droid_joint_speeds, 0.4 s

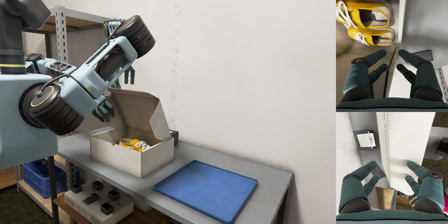R joints 133 13 -98 82 121 -92 -118, 448 3 344, 20 2 -98, -97 -9 -20, 63, tips 19 -40 131, 19 40 131, -19 40 131, -19 -40 131. L joints 120 48 -107 135 77 -70 6, 431 96 181, 51 -14 -85, -4 98 -18, 23, tips 19 21 131, 19 -18 131, -19 -18 131, -19 19 131. Torso joints 606. Base. Camera -147 -752 426, 75 62 -21, 64 -76 3

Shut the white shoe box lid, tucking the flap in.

[0.00, 0.00, 0.00, 0.00, 0.00, 0.00, 0.00, 0.42, 0.000, 0.000, 0.000, 0.000, 0.000, 0.000, 0.000, 0.000, 0.000, 0.000, 0.000, 0.000, 0.12, 0.03, 0.14, 0.18, 0.19, -0.13, 0.11, 0.73, 0.000, 0.004, 0.001, 0.000, -0.010, 0.003, 0.000, -0.009, 0.003, 0.000, 0.007, 0.001, 0.000, 0.000, 0.000, 0.000]
